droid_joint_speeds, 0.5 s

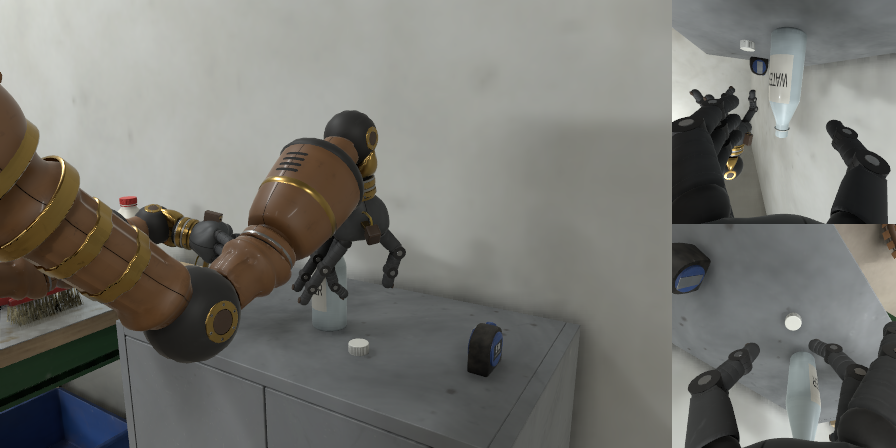R joints 39 3 84 3 -113 -139, 665 -259 126, 17 0 -99, -75 65 -13, 56, tips 0 -38 145, 23 102 129, 0 36 146, -23 102 129. L joints 30 -6 69 -112 70 14, 697 -32 131, 35 -91 -21, 93 36 0, 100, tips 0 59 145, 23 -58 147, 0 -58 147, -23 -58 147. Torso joints 838. Camera -29 -672 406, 81 54 -22, 56 -83 -1

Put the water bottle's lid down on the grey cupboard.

[0.00, -0.01, 0.00, -0.01, 0.00, 0.00, 0.56, 0.000, 0.000, 0.000, 0.000, 0.000, 0.000, 0.000, 0.000, 0.000, 0.000, 0.000, 0.000, -0.01, 0.00, 0.01, 0.00, 0.00, 0.00, 0.20, 0.000, 0.000, 0.000, 0.000, 0.000, 0.000, 0.000, 0.000, 0.000, 0.000, 0.000, 0.000, 0.000]
